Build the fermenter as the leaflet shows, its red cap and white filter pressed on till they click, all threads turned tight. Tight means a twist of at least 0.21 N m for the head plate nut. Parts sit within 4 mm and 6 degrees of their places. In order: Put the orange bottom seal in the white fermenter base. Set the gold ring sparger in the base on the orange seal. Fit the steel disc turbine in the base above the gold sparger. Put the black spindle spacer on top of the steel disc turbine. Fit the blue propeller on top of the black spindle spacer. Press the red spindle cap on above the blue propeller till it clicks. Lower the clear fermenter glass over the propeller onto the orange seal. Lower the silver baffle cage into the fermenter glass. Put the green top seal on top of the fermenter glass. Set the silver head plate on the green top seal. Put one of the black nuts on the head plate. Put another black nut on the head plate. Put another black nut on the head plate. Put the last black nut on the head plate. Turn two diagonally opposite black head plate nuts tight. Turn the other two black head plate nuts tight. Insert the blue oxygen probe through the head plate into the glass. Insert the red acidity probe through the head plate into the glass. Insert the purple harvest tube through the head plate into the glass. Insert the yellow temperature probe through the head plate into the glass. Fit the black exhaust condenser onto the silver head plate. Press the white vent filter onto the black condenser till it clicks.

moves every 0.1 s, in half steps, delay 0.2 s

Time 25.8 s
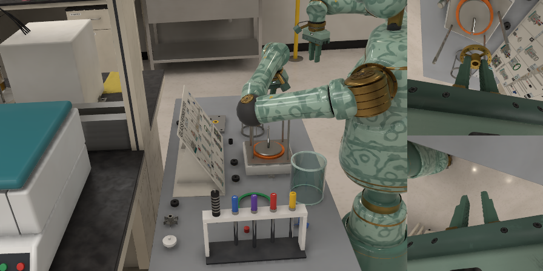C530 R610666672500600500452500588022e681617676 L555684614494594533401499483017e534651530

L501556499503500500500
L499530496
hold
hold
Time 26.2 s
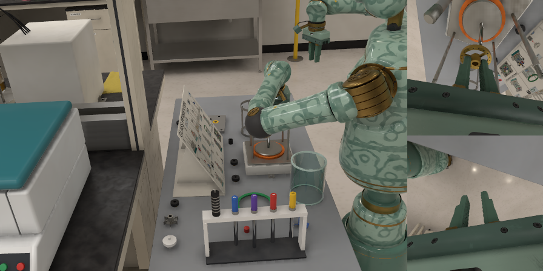C530 R609666672500600500452500588022e681617676 L557699616495594534401500485017e537659528

hold
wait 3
L494512500
L490524498e507520493
L493520498
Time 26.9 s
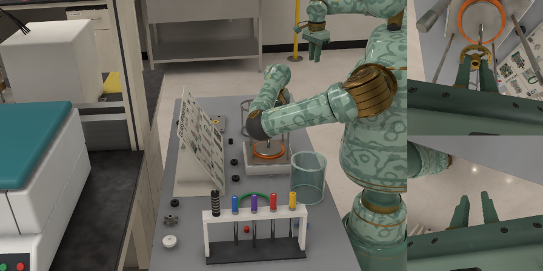C530 R609666672500600500452500588022e681617676 L556701616495594534401500485017e537660528

L499510499
L501506499
L501508499
L500514500
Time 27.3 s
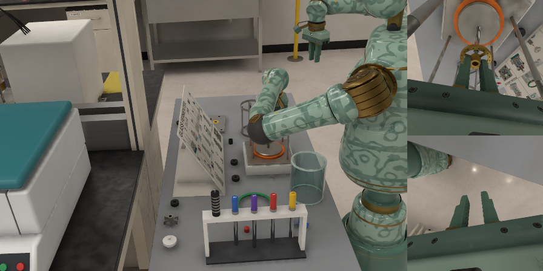C530 R609666672500600500452500588022e681617676 L555704616495594534401500485017e538662527

L500518500
L501510499
L501502499
hold
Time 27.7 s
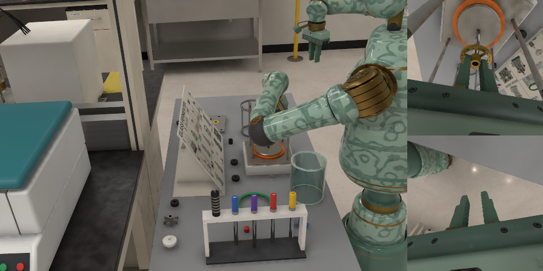C530 R609666672500600500452500588022e681617676 L555707616495594534401500485017e539664527

hold
L500518500
L501540499
L501552499
L499556499500500500500
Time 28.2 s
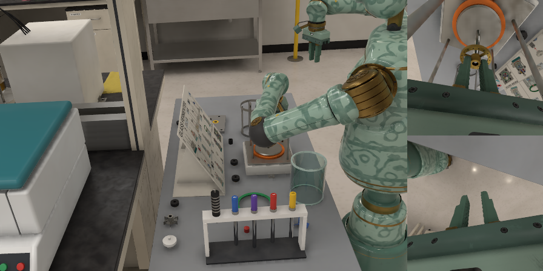C530 R609666672500600500452500588022e681617676 L555712616495594534401500485017e541666526

L500554497
L501550499
L501538499
L501524499
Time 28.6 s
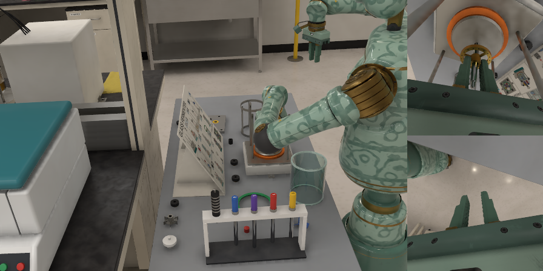C530 R609666672500600500452500588022e681617676 L555723615495594534401500485017e544671525

L501512499
hold
hold
hold
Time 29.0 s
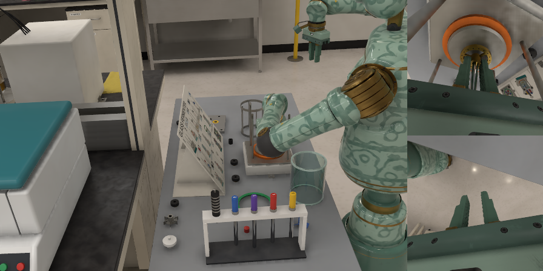C530 R609666672500600500452500588022e681617676 L555728616495594534401500485017e545673525

L500498500500500500515
hold
hold
hold
L500486497
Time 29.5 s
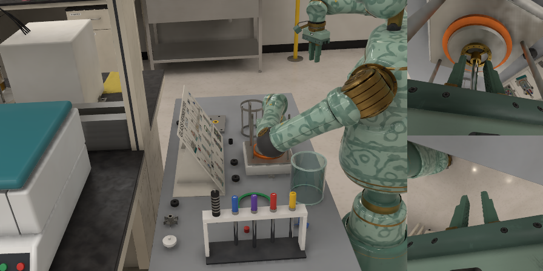C530 R609666672500600500452500588022e681617676 L555728616495594534401500485032e545672525

L500464497
L500436500
L499408501
L496390498499496499500
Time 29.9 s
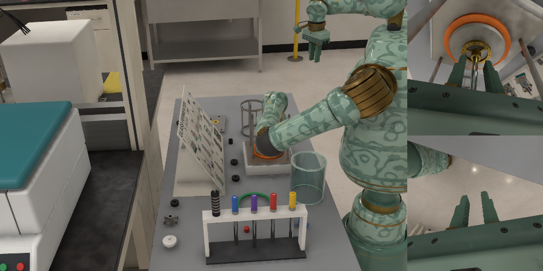C530 R609666672500600500452500588022e681617676 L555722615495594534401500485032e543669525

L493382493499490499500e470444515
L482382484496478498500
L468388472493462498500
L459410462492446497500
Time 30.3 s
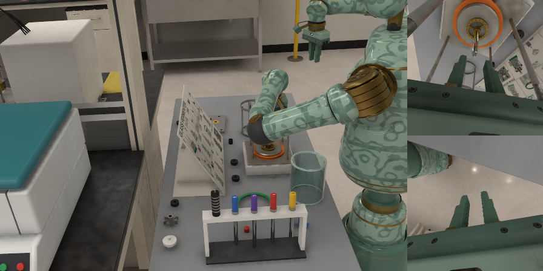C530 R609666672500600500452500588022e681617676 L554698614493594533402500479032e535657527

L451442453489436494500
L446468449489430494500
L447488446490428493500
L447502446492428491500
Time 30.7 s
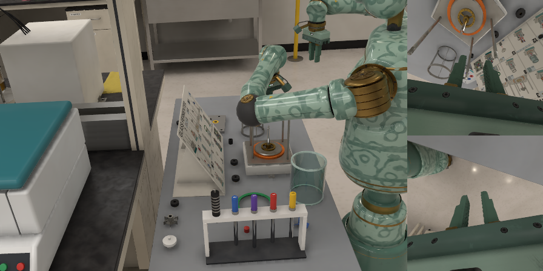C530 R609666672500600500452500588022e681617676 L544681606484596522419501441032e529641525

L448508447493430490500
L451508447495430489500
L452508449495430489500
L453508450496432490500
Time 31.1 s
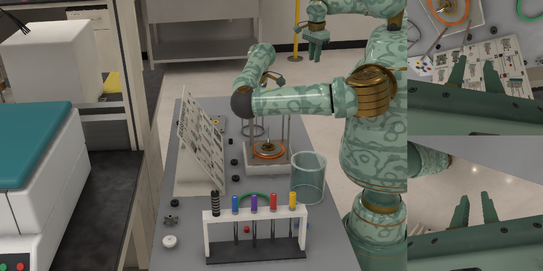C530 R609666672500600500452500588022e681617676 L532681594483598508462501407032e525634518

L453506450499430490500
L452506449500430489500
L452508452503430489500
L453508453505430490500
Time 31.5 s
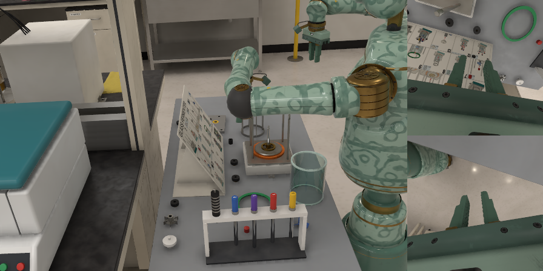C530 R609666672500600500452500588022e681617676 L522683583490600499515500401032e523631510

L453508453505432490500
L452508455506432492500
L452508455507430493500
L452508455507430493500
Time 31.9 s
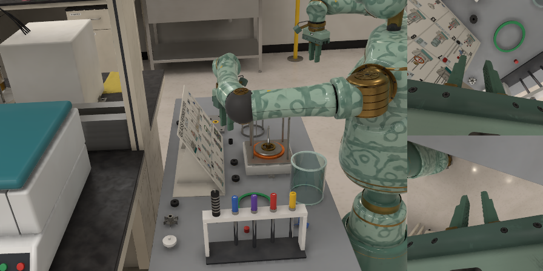C530 R609666672500600500452500588022e681617676 L511685573499600500564500423032e522630499

L451512453509430495500
L450518456510430496500
L449526457511430498500
L449532457511432500500
